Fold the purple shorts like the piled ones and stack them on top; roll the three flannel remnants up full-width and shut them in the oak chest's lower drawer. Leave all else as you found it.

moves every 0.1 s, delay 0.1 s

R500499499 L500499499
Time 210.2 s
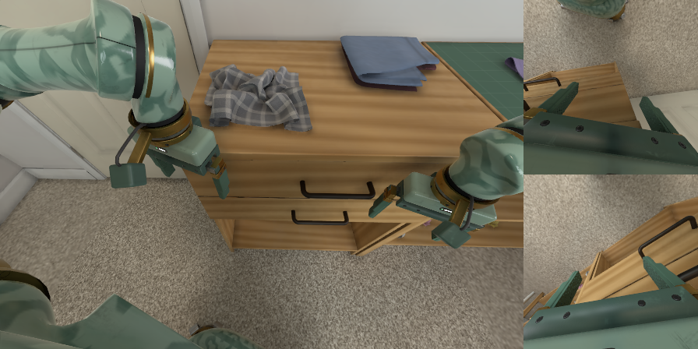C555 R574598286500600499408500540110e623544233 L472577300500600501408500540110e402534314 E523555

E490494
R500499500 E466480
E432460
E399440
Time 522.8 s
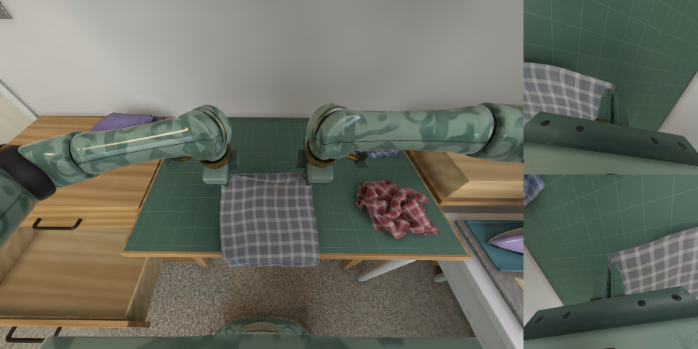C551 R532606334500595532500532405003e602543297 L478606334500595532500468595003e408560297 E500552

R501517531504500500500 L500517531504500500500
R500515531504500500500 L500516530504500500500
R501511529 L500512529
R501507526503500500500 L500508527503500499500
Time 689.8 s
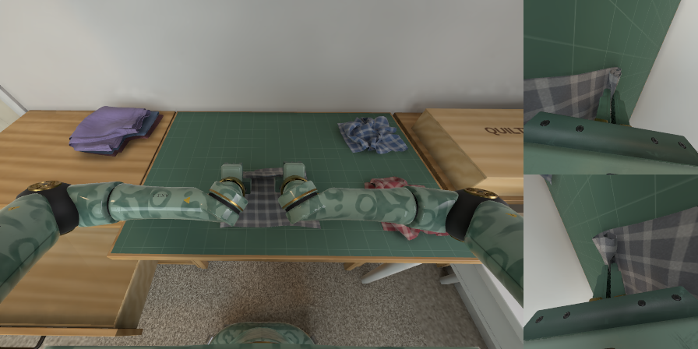C551 R521617342500559581499581441003e593577288 L484616342501560580500420560004e412575291 E500552

R502500500
hold
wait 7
R502499501500500499510 L499499500501500501510
R505498501 L496498500501500501509
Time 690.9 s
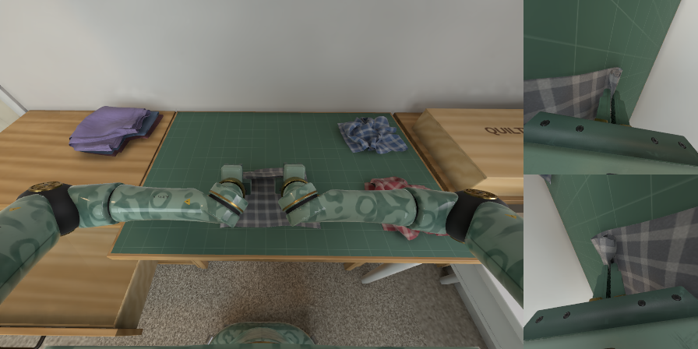C551 R521617342499559581499581441003e593577288 L484616342501560580500420560004e412575291 E500552

R519497500 L481498500
R535498499 L464498500500499500497
R545498499 L455499499e460483485
R543498499499500500504 L457498499499500500507
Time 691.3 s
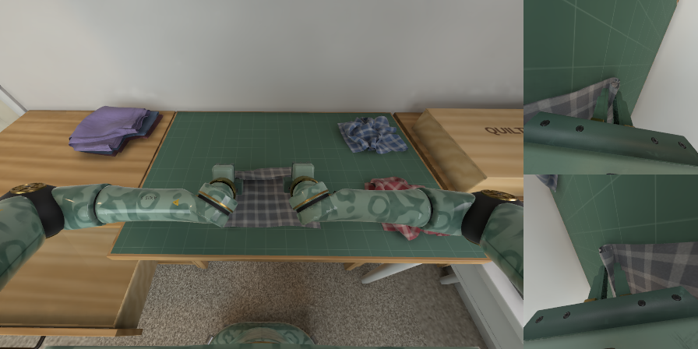C551 R529616342500559581500581441013e600575285 L477616342500559581501419559011e406573288 E500552

R527495500494500500500e523480494 L473495501493500500500
R509491501488500500505 L491491502487500500505
R499488502484501500500 L501488502484500500500
R497488501483501501504 L502488501484500500504
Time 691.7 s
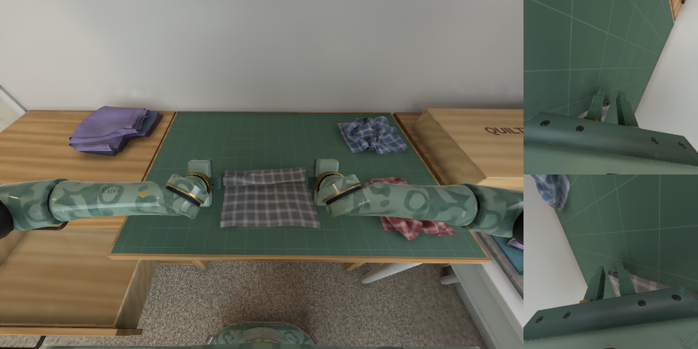C551 R541614342500565576500576435022e611567282 L465614343500566575501425566022e395565286 E500552

R497487501484500501500 L503488500484500500500
R496488501484500500504 L504488501484500500504
R490493501483500500500 L510493501483500500500
R482497501483500500503 L516497502483499500503
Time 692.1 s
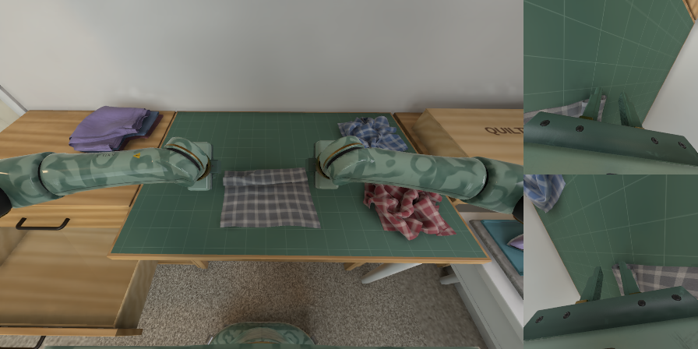C551 R540610343500581558499558419030e608560287 L466609343500581558501442581030e397558290 E500552

R479500501483500500500 L521500502483499501500
R478499501482500500504 L522499502483500501503
R478499501482500500500 L522499501483500500500
R478499501483500501503 L521499501483500500504
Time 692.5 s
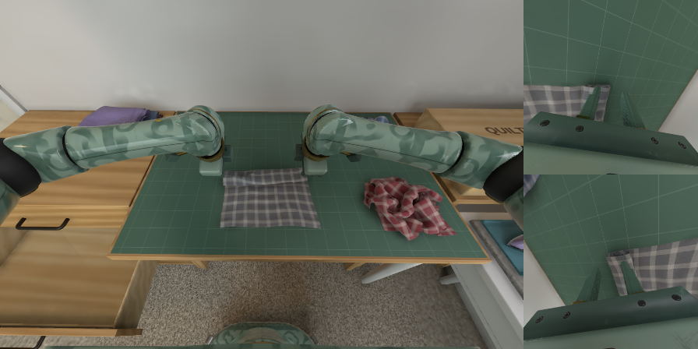C551 R532609344500593536499536407037e598556295 L474609344499593536501464593036e407554297 E500552

R478499501483500501500 L521499501483500500500
R480498501484500500500 L520499501484500500500
R487498500490500500500 L513498500490500499500
hold
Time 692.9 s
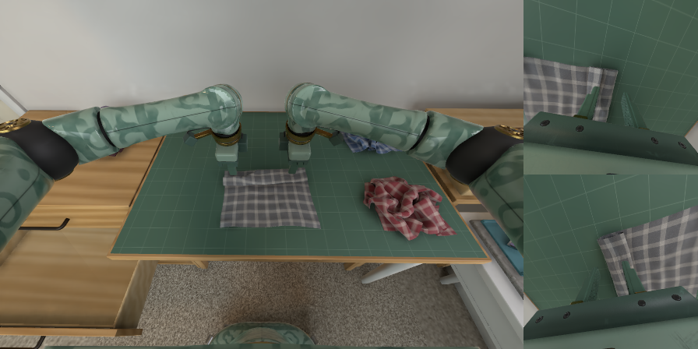C551 R523609344500599512499512401040e586553301 L483608345499599512501488599040e420551303 E500552

L500499499500500500500
hold
R500500500
hold
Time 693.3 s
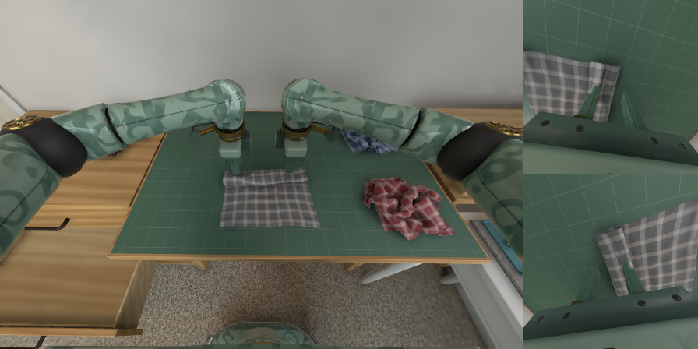C551 R522609344500600509499509400040e584553302 L484608345500600509501491600040e422551303 E500552

hold
hold
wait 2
R500503500497500500500 L501504498497500500500
R500508500495500500500 L502508498495500500500
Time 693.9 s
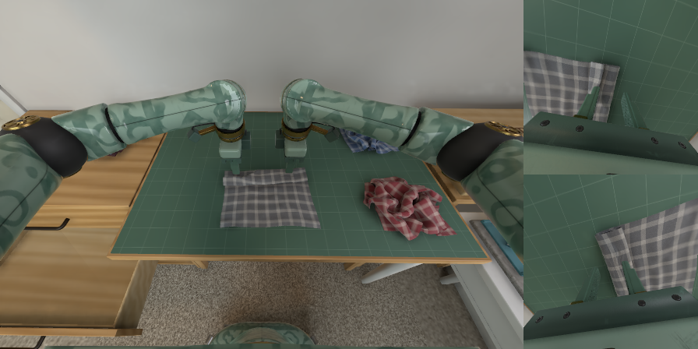C551 R522609344500600509499509400040e584553302 L484608345500600508501492600040e422551303 E500552

R500511500494500500500 L502511498494500500500
R500511500495500500500 L502510498495500500500
R499512500497500500500 L501512499497500500500
R500515500 L501515499
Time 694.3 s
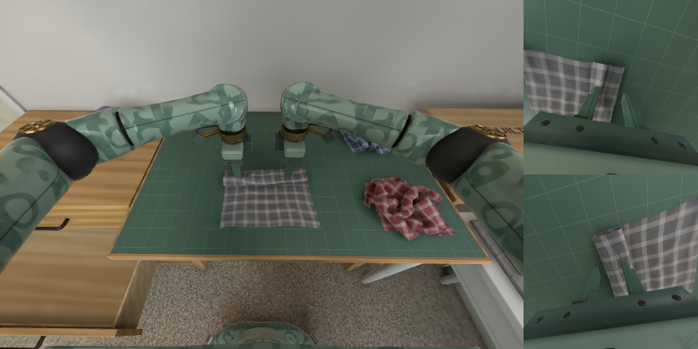C551 R521614345500600500499500400040e581555302 L485613344500600500501500600040e425553304 E500552

R500517500 L500517499
R500516500 L500516500
R500509500 L500511500
R500503499
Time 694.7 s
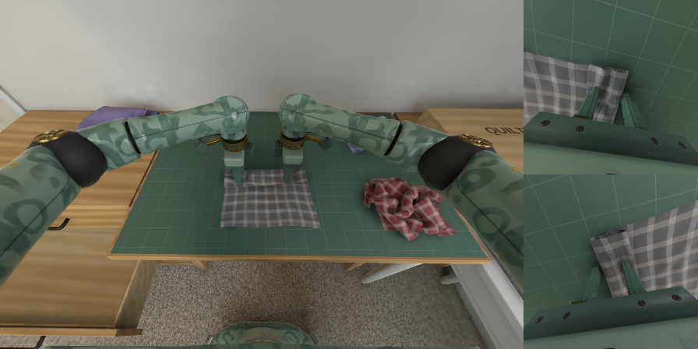C551 R521620345500600500499500400040e580559302 L485619344500600500501500600041e426557303 E500552

hold
hold
R500501500500500500494 L500503499500500500494
hold
hold
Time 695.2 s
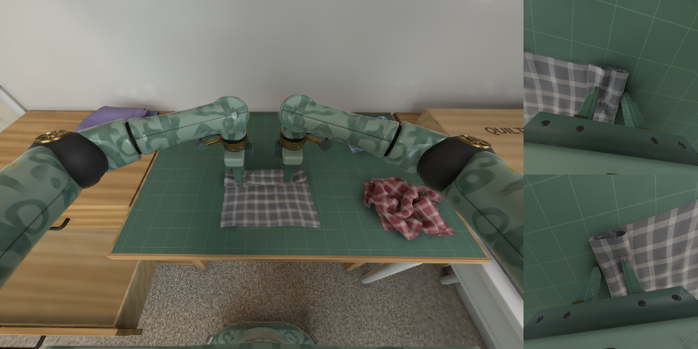C551 R521620345500600500499500400034e580559302 L485619344500600499501501600035e426557303 E500552

L500503501501500500497
hold
hold
R501502501500500500492 L499503501500500500493
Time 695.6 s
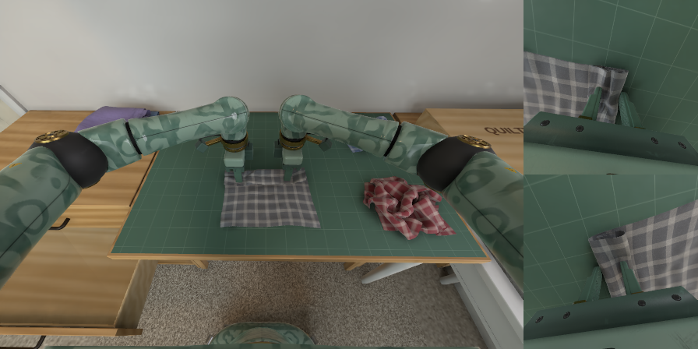C551 R521620345500600500499500400034e580559302 L485619344500600499501501600032e426557303 E500552

hold
hold
hold
R501501501501500500490 L499503501501500501490
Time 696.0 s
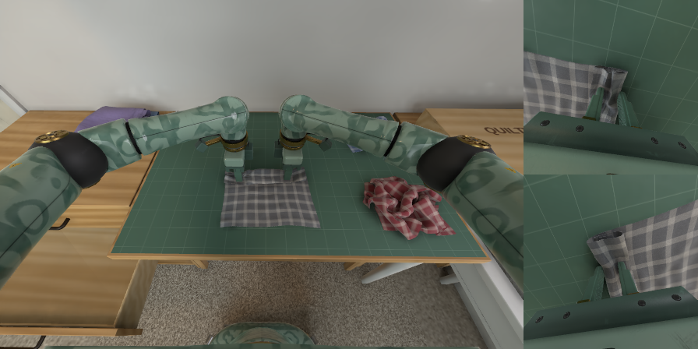C551 R521620345500600499499499400027e580559302 L485619344500600499501501600026e426557303 E500552

R501501501501500500490
L499503500501500500503
hold
R500502500500500500493 L500503500500500500490
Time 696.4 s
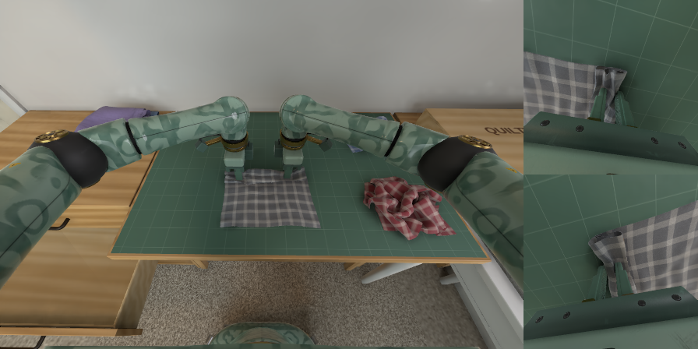C551 R521620345499600500499500400017e580559302 L485619344500600500501500600019e426557303 E500552

L499503500500500501490
L499503500
hold
hold
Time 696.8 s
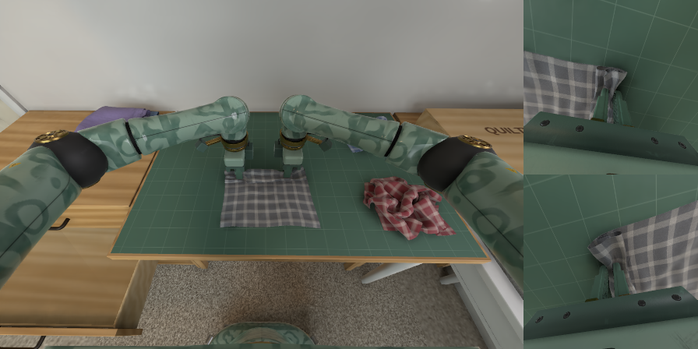C551 R521620345499600500499500400011e580559302 L485619344500600500501500600010e426557303 E500552

hold
hold
R500500500 L500500500500500500500
hold
L500500500500500500503
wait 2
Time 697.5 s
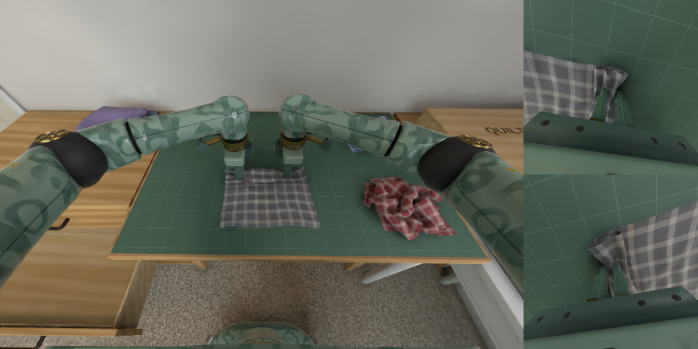C551 R521620345499600500499500400011e580559301 L485619344500600500501500600013e426557303 E500552

R501502500500500500495 L499502500500500500494
R501503500500500499495 L498504499500500500494
hold
L498504500
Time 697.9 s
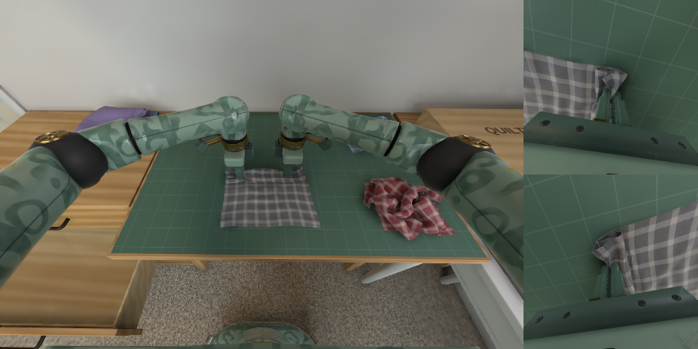C551 R521620345500600500499500400004e580559302 L485619344500600500501500600006e426557303 E500552

hold
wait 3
R501498499504500500500 L498500500504499501500
R502494498508500500500 L497496500508499501500
R502491497509500500500 L497492500510500501500
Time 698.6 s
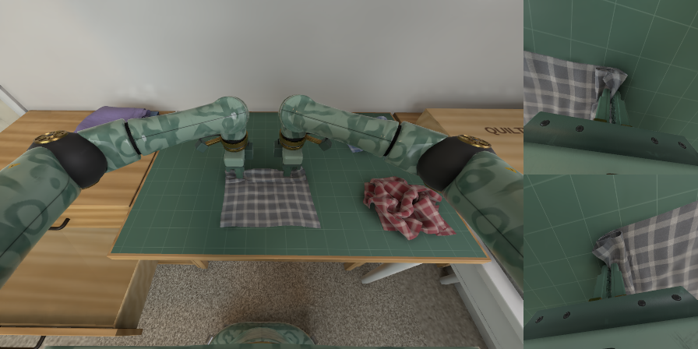C551 R521620345500600502499502400004e580559301 L485619344500600502501498600005e425557303 E500552

R502489496510500500500 L498489499510500501495
R502490496513500499500 L498490497513500500500
R501492495515500499500 L499492495515500500500
R501493494516500499500 L499493494516500500500
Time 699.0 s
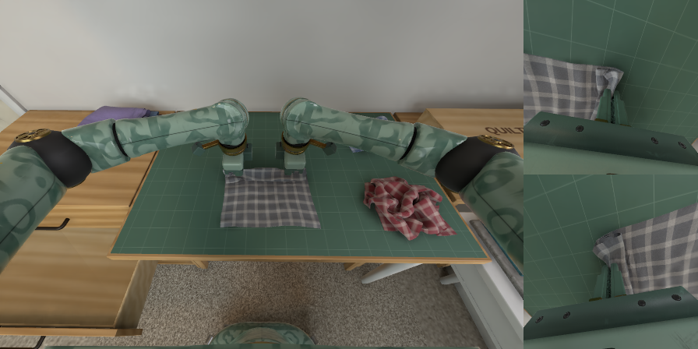C551 R522616344500598518500518402004e586558300 L485616344500598518501482598003e420556302 E500552

R501493494517500500500 L499493494517500500500
R501496493518500500500 L499495492518500500500
R501499491519500499500 L499498490519500501500
R501500490519501499500 L499500489519500501500
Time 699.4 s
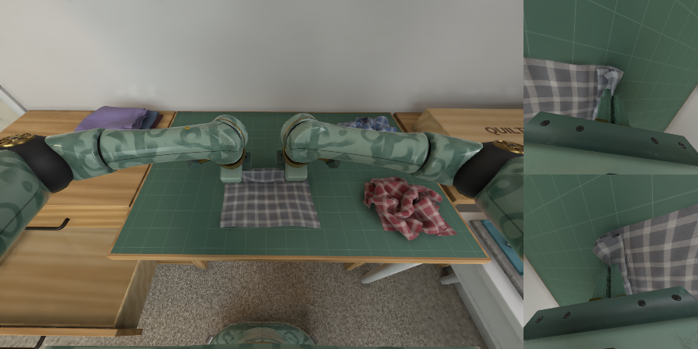C551 R522613341500591541500541409004e592559297 L485613341500591541500459591003e415557300 E500552

R502500490519501499500 L499500490519500500500
R501501490517500499500 L499501490518500500500
R501503491516500499500 L499502491516500500500
R501504492515500499500 L499503492515499500500
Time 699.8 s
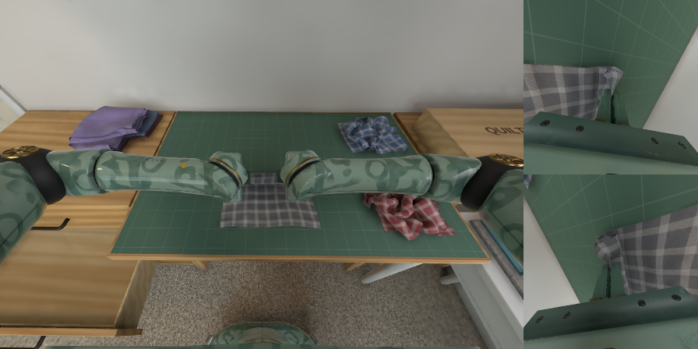C551 R522613337500577563500563423004e594564295 L485613337500577564501436577003e413561298 E500552

R501504492514501500500 L499504492514499500500
R501504493511501500500 L499504492511500500500
R501505495507500499500 L499505494507500501500
R501506496505500499500 L499505496505500501500
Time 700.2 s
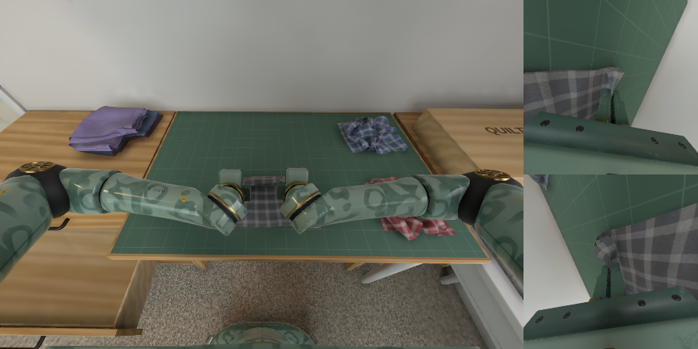C551 R522615334500564577499577436004e594570292 L485614334501564577500423564003e413568295 E500552

R501505497505500499500 L500505496505500500500
R501503498 L499503497
R501501499
R501501500500501500500
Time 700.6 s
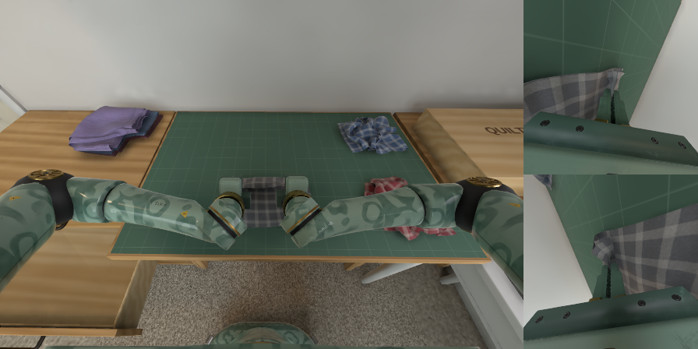C551 R522617332500559581500581441004e594572291 L485616333501559581500419559003e413570294 E500552

hold
hold
R501497494501500499500 L499498494501499501500e502501500
R501496488502500499500 L499496488502499501500
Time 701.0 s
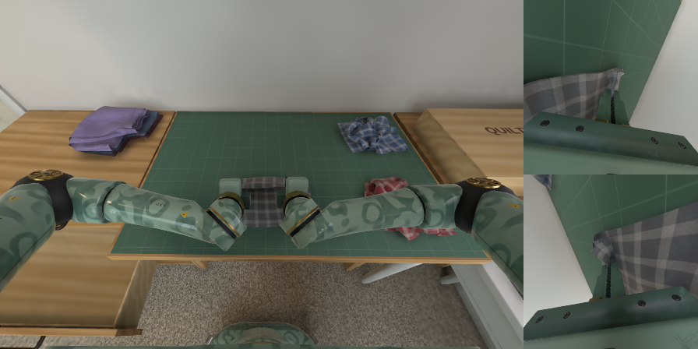C551 R522617332500559581499581441004e594573291 L485616333501559581500419559003e413570294 E500552

R502499486 L499499486
R501503489 L499503488
R501503494 L499504493
L499501497
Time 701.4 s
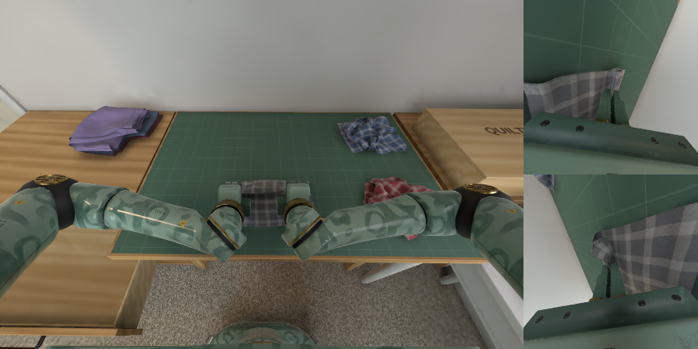C551 R522616327499557582500582443004e594575289 L485616328500557582500418557003e413573293 E500552

hold
hold
R501500499500501499510 L499500499500500500510
R504500498 L496500498
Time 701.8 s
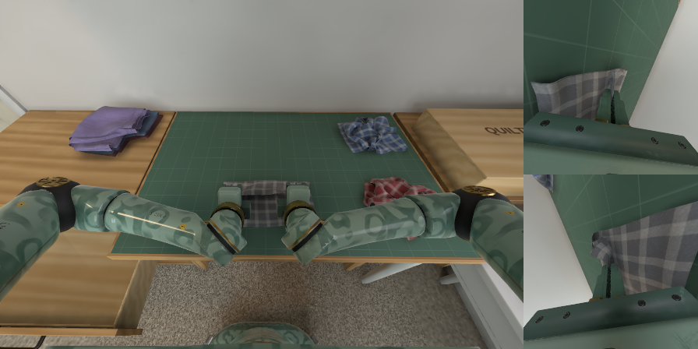C551 R522617327499557582500582443004e594576289 L485616327500557582500418557003e414574292 E500552

R519499499e516491497 L481499498
R535499500e532482492 L465499499
R543499500e540478486 L456499500
R542498499499500500506e538478484 L458499500499500500504
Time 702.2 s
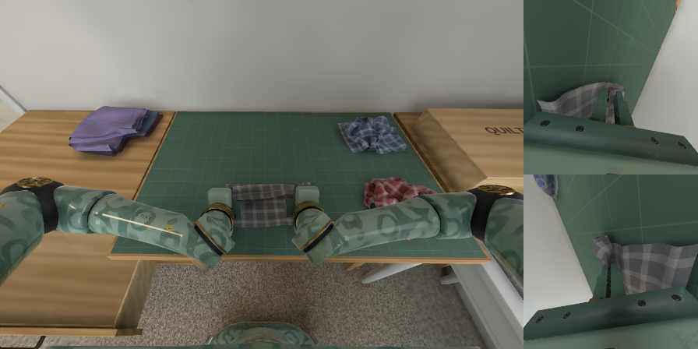C551 R529617326500557582500582443012e601573287 L477616326500557582500418557013e406571290 E500552

R526494500494500500500e525478492 L474495501493500501500
R509491501488500500504 L492491502487499501505
R499488502484501500500 L501488502485499500500
R497488501483501500505 L503488501484500500504
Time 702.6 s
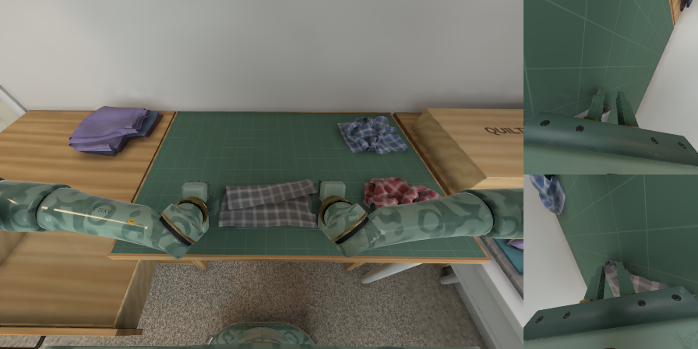C551 R541615326500564577500577436022e612564283 L466614327500564576501424564022e395562287 E500552

R497487501484500500500 L502487500484500500500
R496488501484500500503 L503487501484500500504e503476509
R490492503483500500500 L510492503483500500500
R483497505482500501503 L517497506482500500503
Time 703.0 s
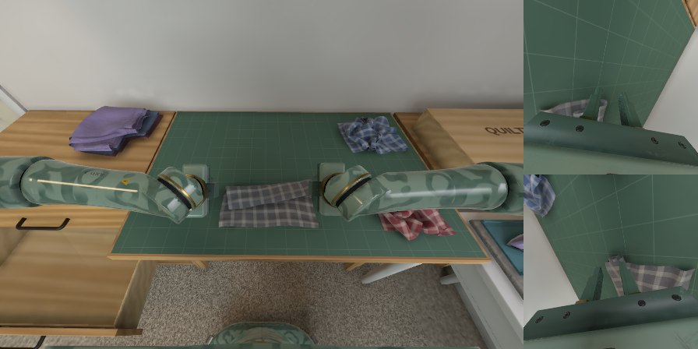C551 R540610327501580560500560420030e611556287 L467609327500580560500440580030e395553290 E500552

R479500507482500501500 L520500507482500500500
R479499507482500500504 L521500507482500500504
R479499506482500500500 L521499506482500500500
R479499506482500501503 L521499506482500500503
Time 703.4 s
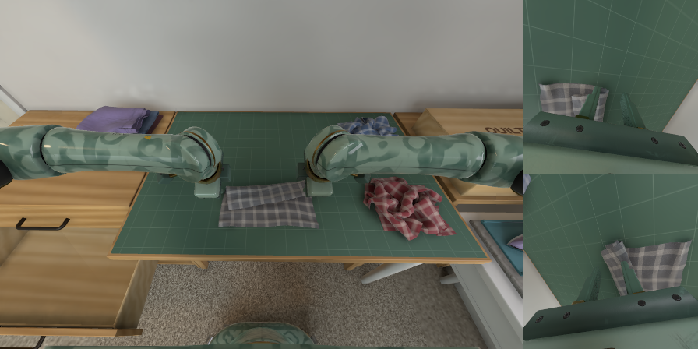C551 R532609330501593537500537407037e602551294 L474609330500593537501463593037e404548297 E500552

R479499506482500501500 L521499506483500500500
R480498506483500500500 L519499506484500500500
R487498503490500500500 L512498503490500500500
R495499500
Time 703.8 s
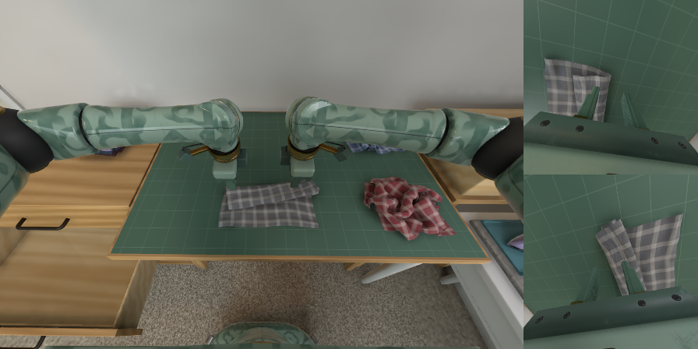C551 R523609333500599512499512401040e591548300 L483609333499599512501488599040e415546302 E500552

hold
hold
hold
L500500500
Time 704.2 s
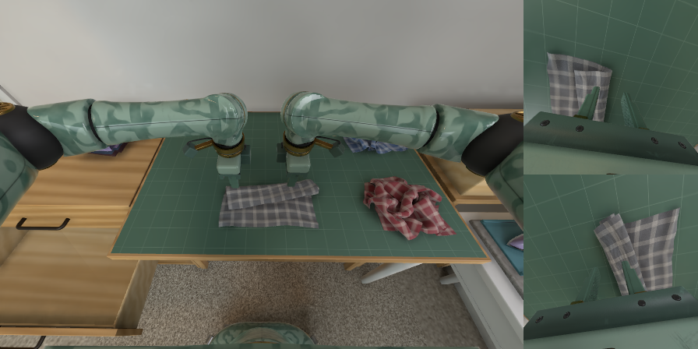C551 R522609333500600509499509400040e589548301 L484608333499600509501491600040e417546303 E500552

R502502499498500500500 L502502497498500500503
R506506499496500500500 L506506493496500500500
R510509499495500500500 L509509490495500500506
R511510499494500501500 L510510489494500500500
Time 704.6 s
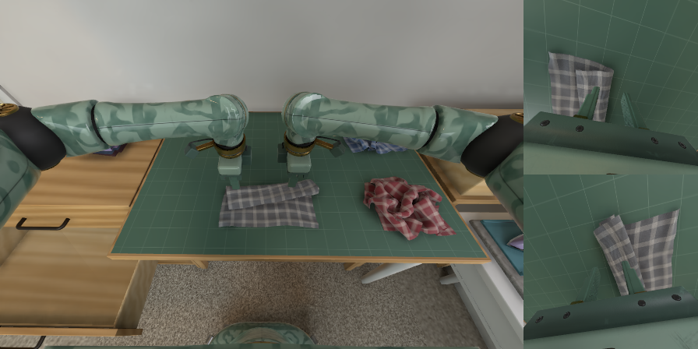C551 R523610333500600506499506400040e590549301 L485610332500600506501494600040e418546303 E500552

R508512499495500500500 L508512491495500500500
R504514499 L504515495
R501517499 L501516498
R500517500 L500517499
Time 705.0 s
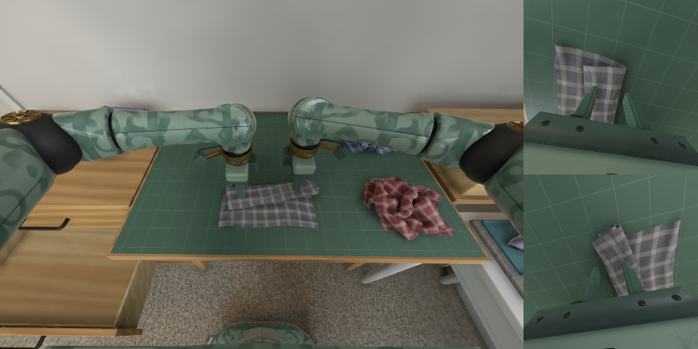C551 R526615332500600500499500400040e591552300 L489615328499600500501500600046e422550304 E500552

R500513500 L500513500
L500507500
hold
R500503500
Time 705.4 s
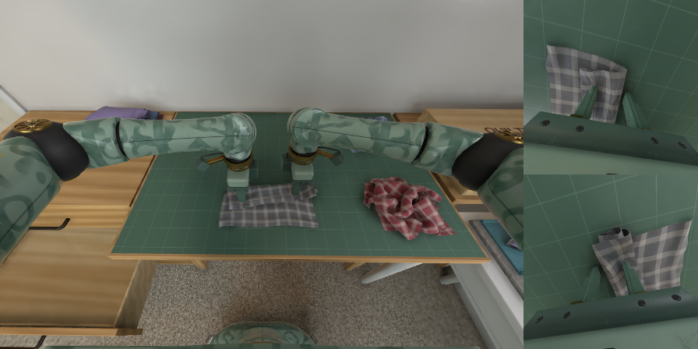C551 R526620333500600500499500400040e590555300 L489619329500600500501500600046e422553304 E500552

hold
R500503500500500500493 L500504500501500500491
hold
hold
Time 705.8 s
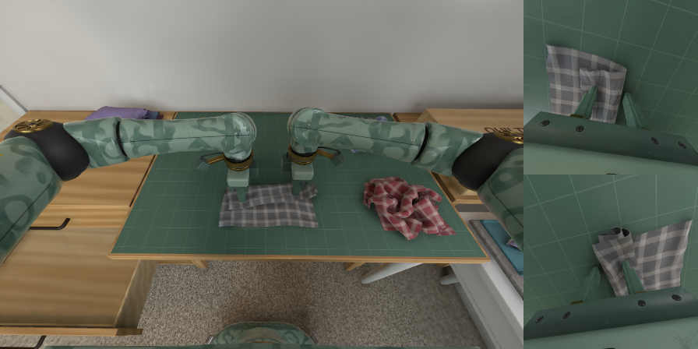C551 R526620333500600500499500400038e590555300 L489619329500600499501501600044e422553304 E500552

R501503501501500500500
R501503501501500500493 L499504501501500500490
L499504501501500500490
R500503502501500500497
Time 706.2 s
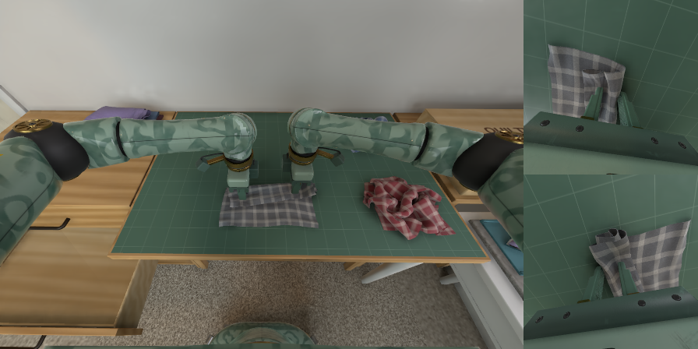C551 R526620332500600500499500400027e590555300 L489619328500600499501501600028e422553304 E500552

hold
R501503502500500500493 L499504502501499500490
L499504502501499500490
hold
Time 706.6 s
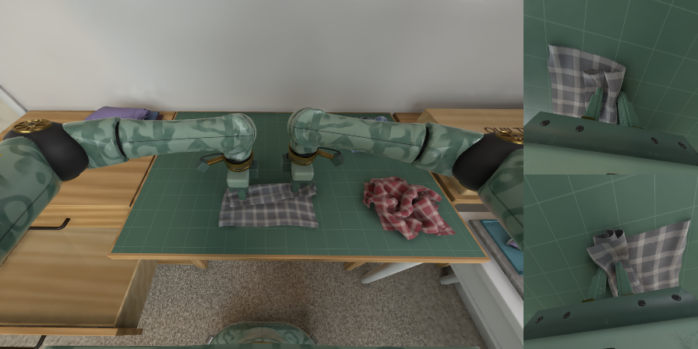C551 R526620332499600499500499400018e590555300 L489619328500600500501500600019e422553304 E500552

R501503502501500499500
R501503502501500499492 L499504502500500500491
L499504502500500500491
R501503501501500500495 L499505501501500501495
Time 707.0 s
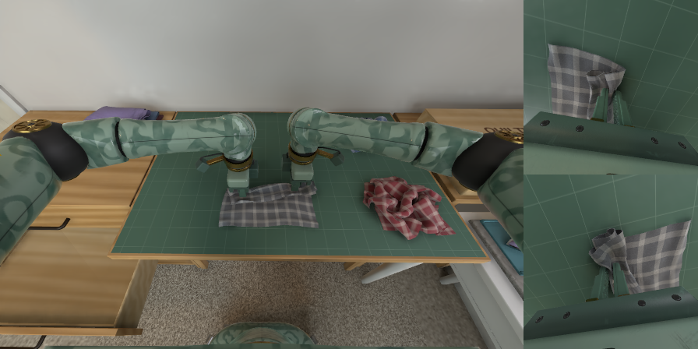C551 R526620333500600500500500400010e590555300 L489619329500600500500500600011e422553304 E500552

R501503501501500500495 L499505501501500501495
hold
hold
hold
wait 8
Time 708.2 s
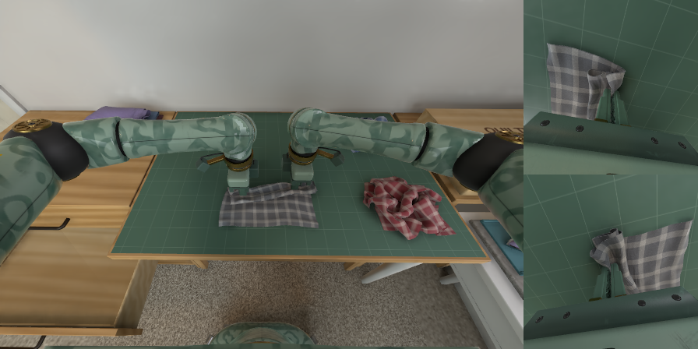C551 R526620333500600500500500400004e590555300 L489619329500600500500500600004e422553304 E500552

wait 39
R500496500503500500500 L498499499504500500500
R500489499507500500500 L497493499507500500500
R500484499510500499500 L497488498509500500500
R500482497511500499500 L498485497510500501500
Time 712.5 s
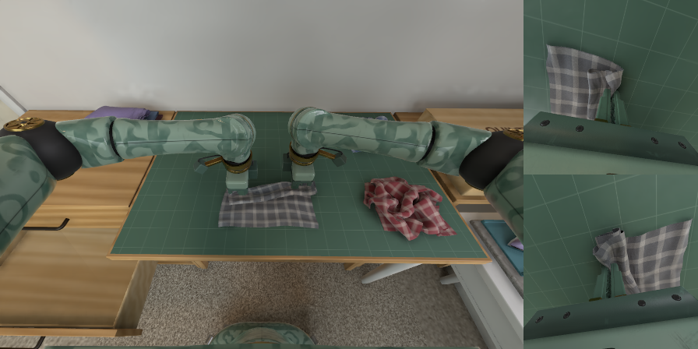C551 R526617332499600507500507400004e592554299 L488617328500600507500493600004e420551303 E500552

R500485494513500499500 L498487495513500501500
R500488492515500500500 L497489492515500500500
R499490489516500500500 L497490490516500500500
R499490488517501499500 L497491489517500500500
